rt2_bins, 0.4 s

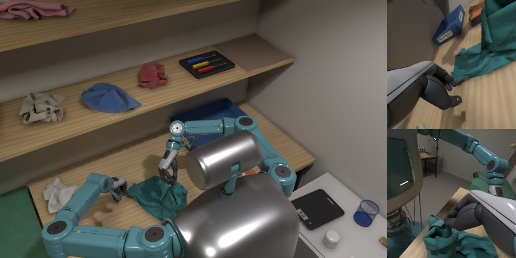R 390 -7 198, -47 -7 -88, -15 99 0, 0, tips 12 42 124, 21 47 124, 3 50 126. L 506 190 104, 0 0 -100, -62 78 0, 25, tips 15 -27 124, 21 -67 125, 4 -67 126. Base. Camera -443 471 1311, 63 -43 -65, -53 -85 4

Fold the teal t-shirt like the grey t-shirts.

0 128 128 128 128 128 128 255 128 128 128 128 128 128 128 128 128 128 128 128 128 128 128 190 128 128 128 128 128 128 128 128 128 128 128 128
